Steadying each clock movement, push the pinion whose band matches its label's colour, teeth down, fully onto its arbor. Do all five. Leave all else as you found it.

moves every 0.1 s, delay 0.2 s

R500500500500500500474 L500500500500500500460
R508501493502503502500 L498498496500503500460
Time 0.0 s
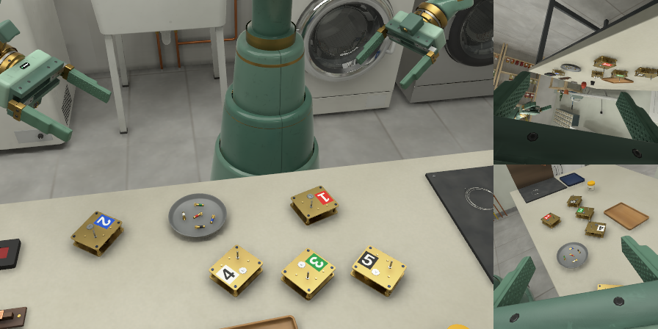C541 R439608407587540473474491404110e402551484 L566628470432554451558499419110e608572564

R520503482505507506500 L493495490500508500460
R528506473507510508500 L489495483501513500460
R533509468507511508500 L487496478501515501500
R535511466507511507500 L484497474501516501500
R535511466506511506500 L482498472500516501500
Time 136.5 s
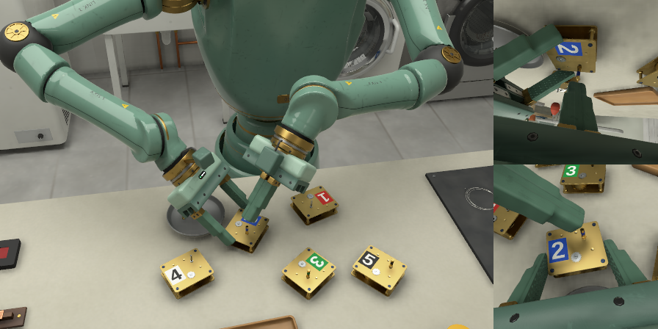C541 R498659394569565466456500410069e401602448 L501648391452572451572500430000e590615453

L500500500
hold
L501495502
L503486504
L506478507
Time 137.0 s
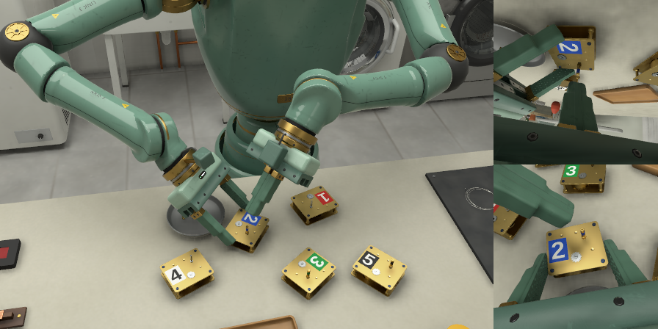C541 R498659394568565466456500410069e401602448 L501647392452573451571501430000e591614453

L507476513
R498495501 L507480515
R495487500 L504490509
R488480500
R474477499
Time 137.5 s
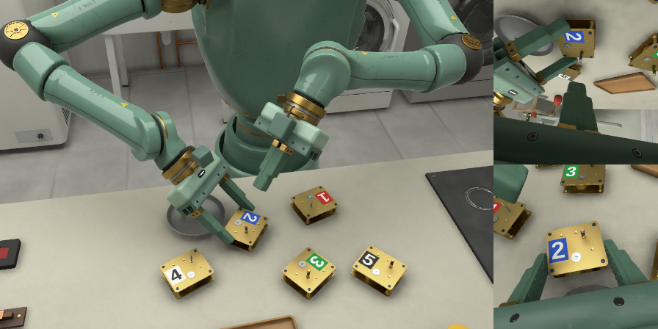C541 R497656394568565466456500410069e400601449 L504637397452572451572500430000e596609452

R462477499
R456482499
R453488499
R452493499
R451496499
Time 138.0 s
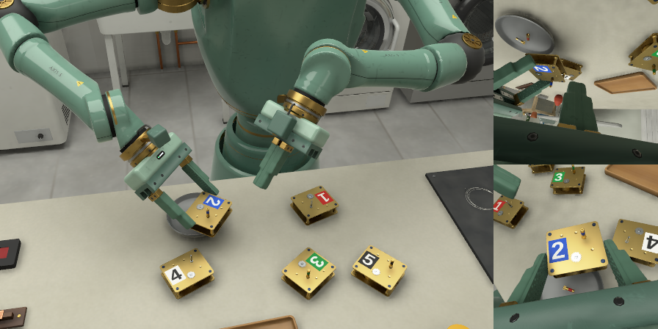C541 R476646393569565466456500410069e391593463 L504637397452573451571501430000e596609452

R450499499
R451502499
R451505499
R453510499
R457515499
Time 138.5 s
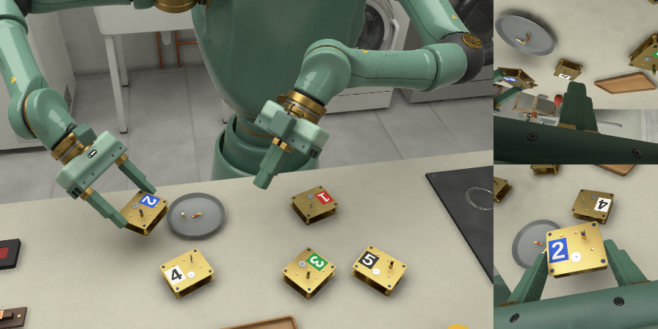C541 R449646392569564466456500410069e387588475 L504637397452573451571501430000e596609452

R464518499
R476520500
R488517500
R496509501
hold
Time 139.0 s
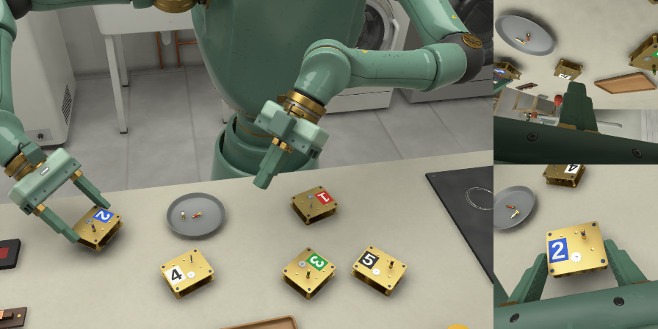C541 R433656391569564466456501410069e387589474 L504637397452573451571501430000e596609452

R500499501
hold
hold
R501501500
R501502500
R500502501
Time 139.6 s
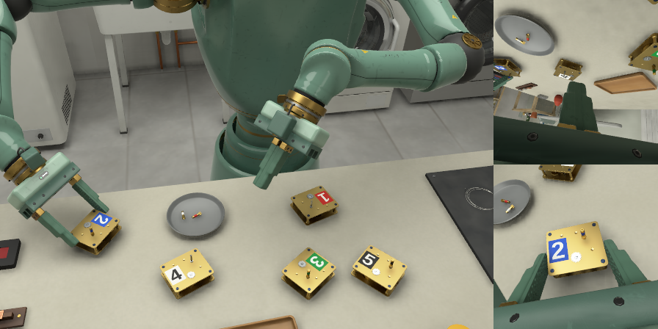C541 R433657391569564466456500410069e387590474 L504637397452573451571501430000e596609452

R500502501
R500502501
R500502501
R500503501
R500499501
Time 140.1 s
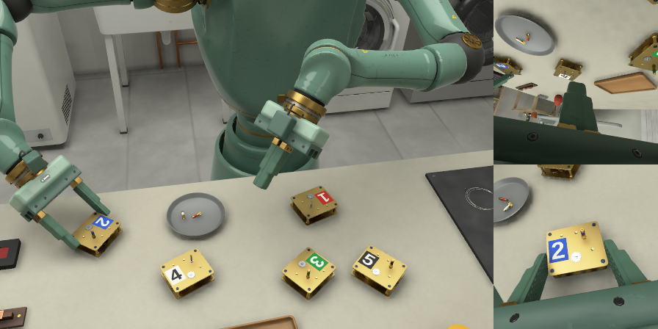C541 R433659391569564466456500410069e387590474 L504637397452573451571501430000e596609452

hold
R500499500
hold
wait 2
R500499501500500500525
hold
